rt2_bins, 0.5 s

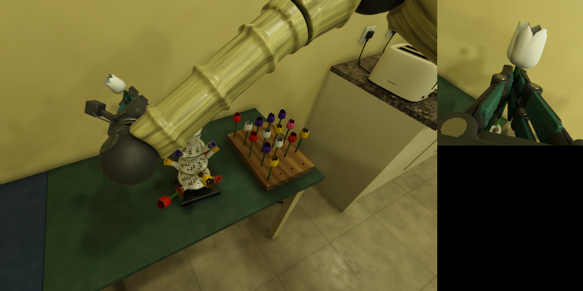R 912 -141 405, 75 -63 -18, -45 -69 56, 5. Base. Camera 506 109 706, 38 -58 -72, -82 -57 3

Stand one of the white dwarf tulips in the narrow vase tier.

0 125 120 117 128 128 126 255 128 128 128
